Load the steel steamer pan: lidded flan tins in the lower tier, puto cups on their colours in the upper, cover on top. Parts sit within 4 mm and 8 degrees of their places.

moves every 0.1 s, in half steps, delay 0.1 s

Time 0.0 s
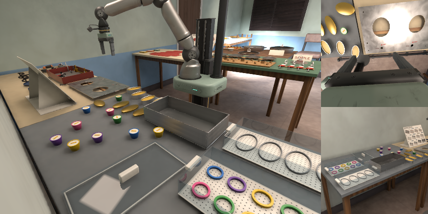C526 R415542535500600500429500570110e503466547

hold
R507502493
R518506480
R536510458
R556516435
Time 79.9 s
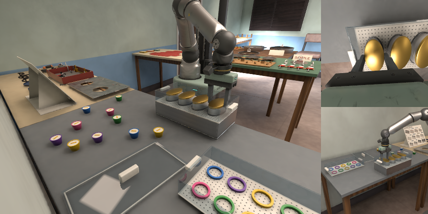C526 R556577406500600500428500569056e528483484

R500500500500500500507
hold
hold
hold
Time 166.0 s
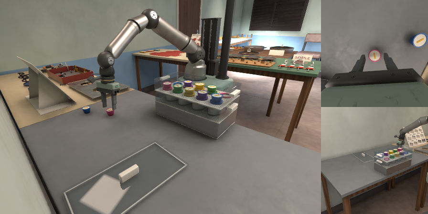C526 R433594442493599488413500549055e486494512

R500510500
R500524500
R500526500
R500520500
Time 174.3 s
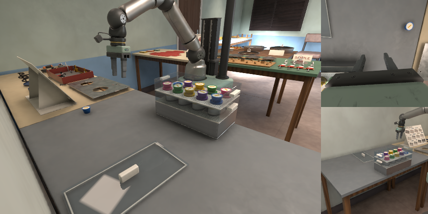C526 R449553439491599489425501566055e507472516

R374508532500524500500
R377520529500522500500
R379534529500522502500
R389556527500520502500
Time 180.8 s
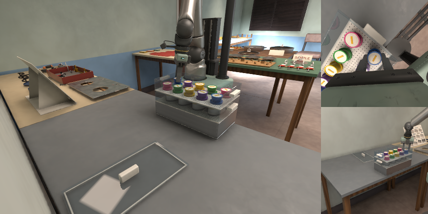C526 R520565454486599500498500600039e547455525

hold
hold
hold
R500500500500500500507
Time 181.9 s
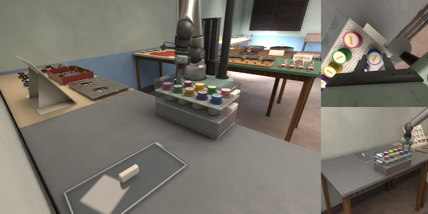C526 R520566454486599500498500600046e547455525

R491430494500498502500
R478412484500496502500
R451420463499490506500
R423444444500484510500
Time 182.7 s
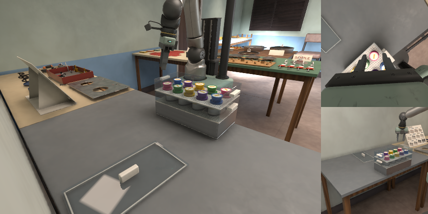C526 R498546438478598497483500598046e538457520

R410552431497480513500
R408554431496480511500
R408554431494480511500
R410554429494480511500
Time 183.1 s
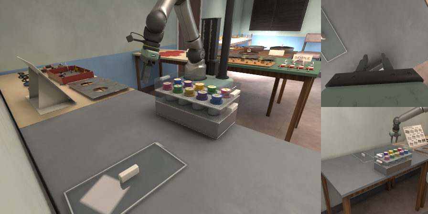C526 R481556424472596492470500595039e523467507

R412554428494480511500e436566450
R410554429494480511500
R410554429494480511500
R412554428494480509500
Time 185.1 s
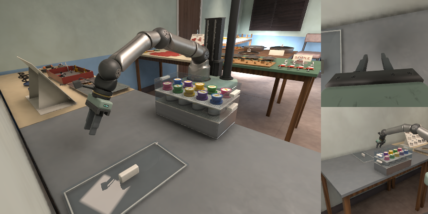C526 R433586378462586467435500576039e502517472

B500560500
B500562500
B501561499
B501557499
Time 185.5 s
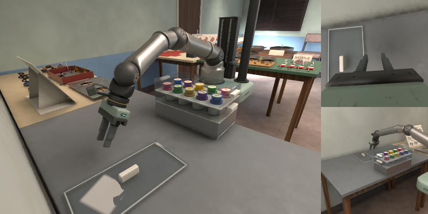C526 R453586358462586467435500576039e520517454

B500551500
B500542500
B500532500
B500520500
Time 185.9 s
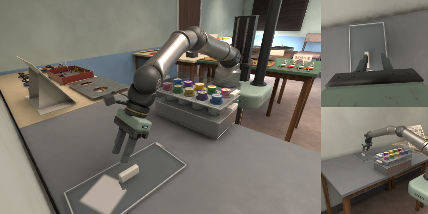C526 R468586343462586467435500576039e536517438

hold
hold
hold
hold
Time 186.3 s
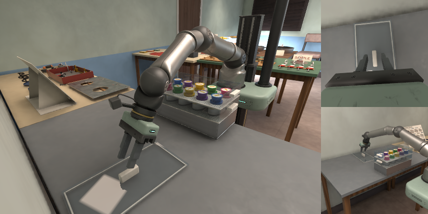C526 R473586338462586467435500576039e540517434

hold
hold
R502520498
R503542495
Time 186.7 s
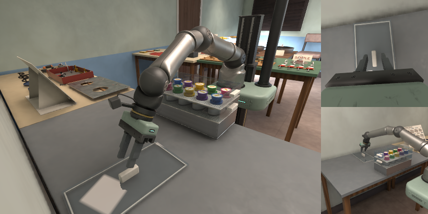C526 R473587338462586467435500576039e540517434

R504550497
R502544500
R500536500
R500524500
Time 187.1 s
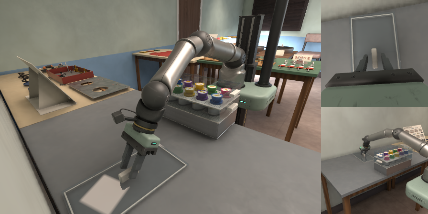C526 R474597338462586467435500576039e540521433

hold
R500502500
hold
hold
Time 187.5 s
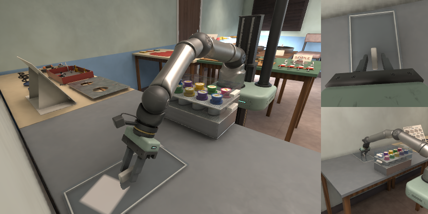C526 R473599338462586467435500576039e539522432

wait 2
R500500502
R498500502
hold
R500502500
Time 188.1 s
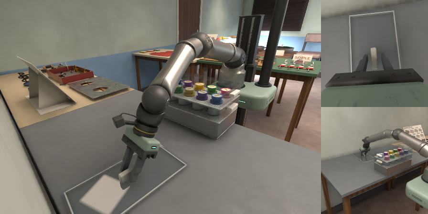C526 R473599338462586467435500576039e539522432

hold
hold
R500500500500500500470
hold
hold
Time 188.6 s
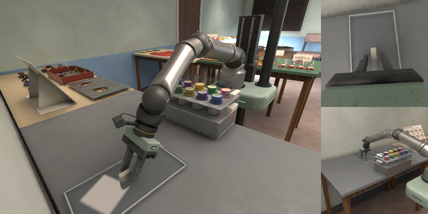C526 R473599338462586467435500576025e539522432

hold
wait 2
R500482500
R500458500
R500422502
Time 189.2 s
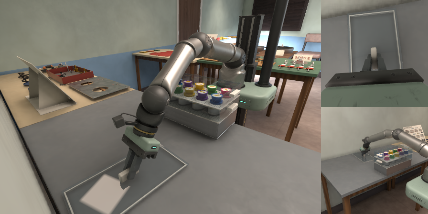C526 R473598338462587467435500576016e539522432

R503394504
R508380511500504500500
R515378521500510500500
R526386537500518502500e527414531
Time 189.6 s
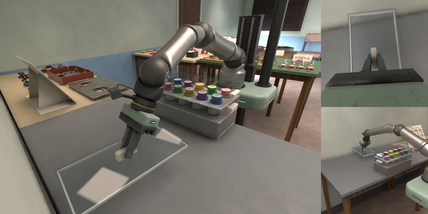C526 R474581339462586467435500576016e542511435

R536394554502526502500
R547412570502534500500
R556430584500540502500
R565452597500546502500
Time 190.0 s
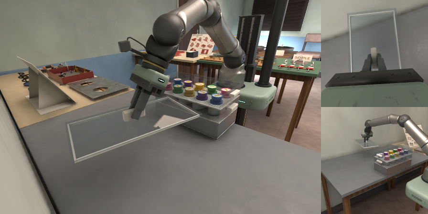C526 R482554351456586476452499588016e550491443

R571470604502550502500
R571484608504550501500e566434543
R573492607504552499500
R576498609502552500500
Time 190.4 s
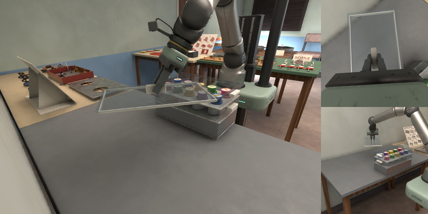C526 R497546373449586495487498599016e566472454

R577498607502552500500
R578496609502552500500
R577498607504552499500
R577500607504552499500
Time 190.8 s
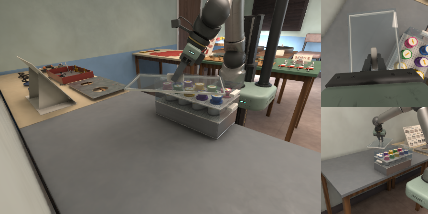C526 R513546397451586516526497596016e579462464

R577502605504550499500
R569504594504544499500
R559508576502536500500
R536514548502524500500
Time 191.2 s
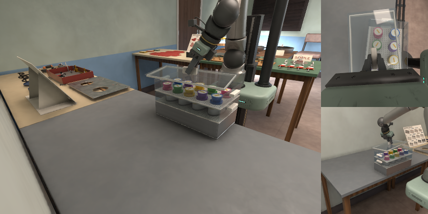C526 R528546417459585533556496583016e588457473

R519516525502514500500
R508512509
hold
hold
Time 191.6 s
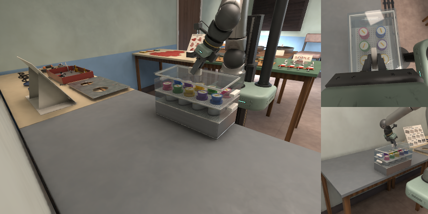C526 R535549427465585540569495572016e590456475

hold
R500504500
R500510498
R500512498
R500510498
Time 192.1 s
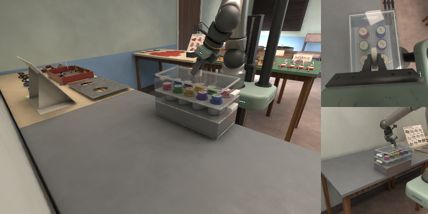C526 R535550427465585540569495572016e590456475

R499506496
R500506492498500500500
R501508494496500501500
R502510500494500501500
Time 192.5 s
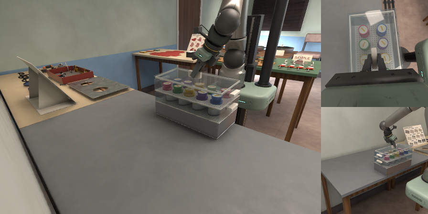C526 R535552426465585539569495572016e589457473

R500510502492500502500
R501508504492500502500
R500504502
R500500502
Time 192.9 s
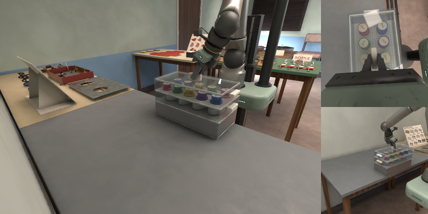C526 R535555426464587535569500572016e590456475

R500500500
hold
R500500500500500500514
hold
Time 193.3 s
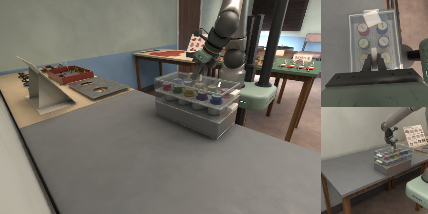C526 R535555426464586535569500572016e590456475

hold
hold
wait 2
R500486500
R500466500498500498500
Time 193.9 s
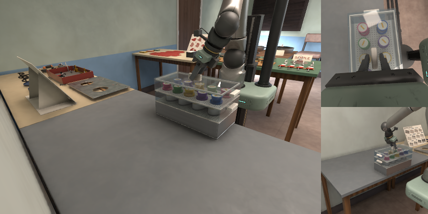C526 R535554426464586535569500572030e590456475

R502440500490500490500
R505422495479500480540
R507426494471502469540
R509438492466500464536
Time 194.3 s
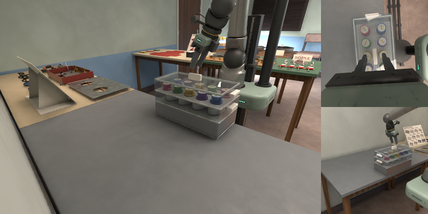C526 R536540426474593525569501572059e594454482

R509450492469500468500
R507458494474500473500
R503472493482500481500
R501482496489500488500
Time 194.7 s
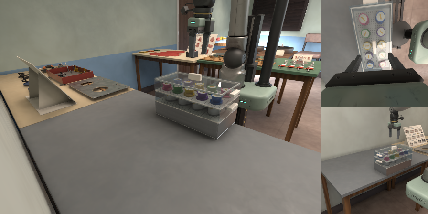C526 R537531424494600505569500572080e597453489

hold
hold
hold
hold
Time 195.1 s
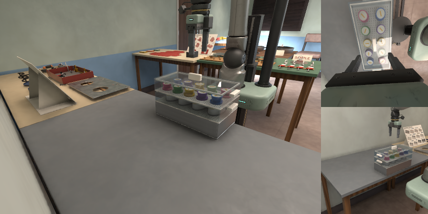C526 R537528424500600500569500572080e597453489

hold
hold
hold
hold
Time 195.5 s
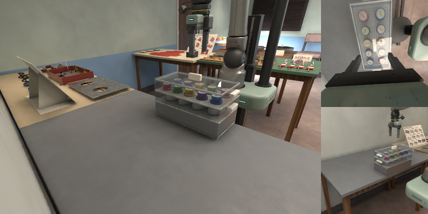C526 R537528424500600500569500572080e597453489

hold
hold
hold
hold
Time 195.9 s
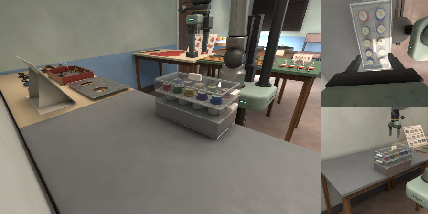C526 R537528424500600500569500572080e597453489

done
